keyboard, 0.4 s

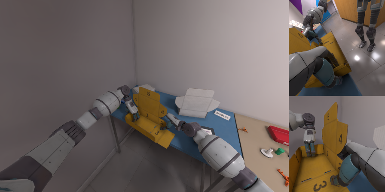R 134 630 564, -62 76 21, -11 -35 93, 62, tips 22 17 153, 30 99 155, 6 99 155. L -112 640 636, -11 99 8, -81 -14 57, 36, tips 22 -31 152, 30 -86 153, 6 -88 153. Base. Head 15 33. Camera 1547, 0 54 84, 100 0 0

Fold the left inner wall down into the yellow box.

R> a1 f1 q2 z10 thumb 1 2 0 L> a1 r1 s1 x36 thumb 2 -22 -7 index -1 14 -4 middle 0 9 -2
